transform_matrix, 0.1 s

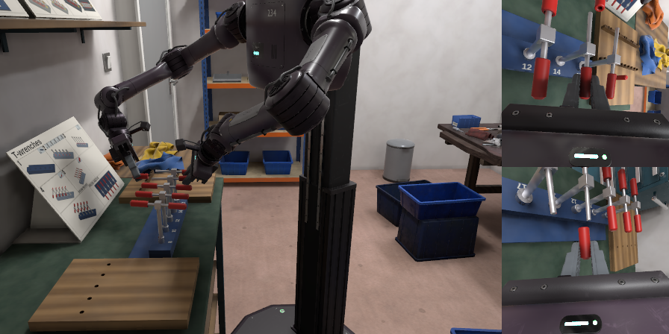R 463 -205 144, -8 77 -63, 35 61 71, 15. L 340 -113 140, 22 -68 -70, -41 -71 57, 14. Base. Camera 742 917 568, -49 -80 -34, -85 52 -1
right matrix: -0.934 0.349 -0.077 0.463 0.166 0.615 0.771 -0.205 0.316 0.707 -0.632 0.144; gripper: 0.015
left matrix: 0.883 -0.414 0.220 0.340 -0.163 -0.712 -0.683 -0.113 0.439 0.567 -0.697 0.140; gripper: 0.014
base: 0.000 0.000 0.000

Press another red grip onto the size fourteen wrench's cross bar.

right matrix: -0.931 0.357 -0.075 0.466 0.171 0.611 0.773 -0.192 0.322 0.707 -0.630 0.140; gripper: 0.000
left matrix: 0.882 -0.415 0.222 0.339 -0.162 -0.711 -0.684 -0.113 0.442 0.567 -0.695 0.141; gripper: 0.000
